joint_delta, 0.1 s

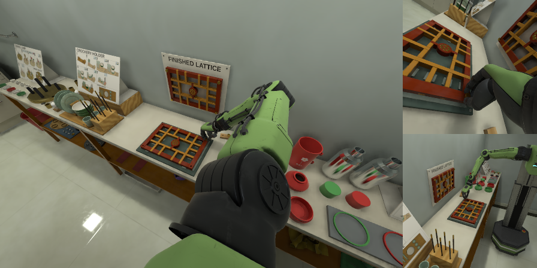R joints -53 81 78 1 96, 301 -614 47, -1 0 -100, 95 -32 0, 7, tips 15 34 124, 24 57 126, 6 55 125, -10 38 62. Torso joints 759. Base. Head -65 48. Camera 83 -72 733, 28 -61 -74, -91 -42 0

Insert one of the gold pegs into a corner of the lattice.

R500500500500500499t500499500i500501500m500501500r500501500 B500500500 E501500
